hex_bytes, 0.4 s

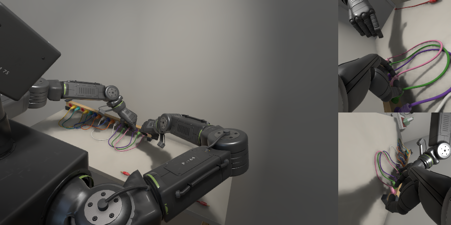R 7 570 754, 15 87 47, -93 -3 36, 10, tips 15 23 91, 14 56 92, 6 36 62, -8 34 55, -18 32 50. L -93 613 841, 10 98 19, -93 2 38, 2, tips 15 -28 91, 16 -47 91, 5 -38 55, -8 -36 48, -18 -35 44. Base. Camera 647, 8 50 86, 99 -16 0

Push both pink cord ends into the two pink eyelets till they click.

8037FE7FB800800800DED8008008008008008008008008008008008008008008007C580381A800800800FFF8117A07B281785B7B28008007F48008008008008008007FC800800
